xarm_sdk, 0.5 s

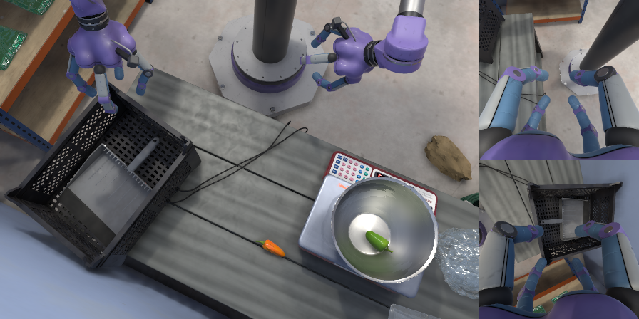R 607 -286 379, 34 6 -94, 27 -96 4, 90, tips 0 -55 179, 55 0 179, 0 55 179, -54 0 179. L 344 169 247, -22 -63 -75, -84 -27 48, 64, tips 0 42 179, 42 0 179, 0 -42 178, -42 0 179. Camera 958 97 1239, -28 -7 -96, -23 97 -1
right.set_servo_cartesian([607.2, -286.2, 378.7, 177.9, -20.1, 16.2])
right.set_gripper_position(391)
right.move_thumb(0.0, -54.7, 178.7)
right.move_index(54.5, 0.1, 178.6)
right.move_middle(0.1, 54.9, 178.7)
right.move_ring(-54.2, 0.0, 178.8)
left.set_servo_cartesian([343.5, 168.7, 247.1, 147.5, -27.5, -55.6])
left.set_gripper_position(279)
left.move_thumb(0.0, 41.9, 178.8)
left.move_index(42.1, 0.3, 178.8)
left.move_middle(0.3, -41.8, 178.5)
left.move_ring(-41.9, -0.1, 179.0)

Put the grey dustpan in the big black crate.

finish()
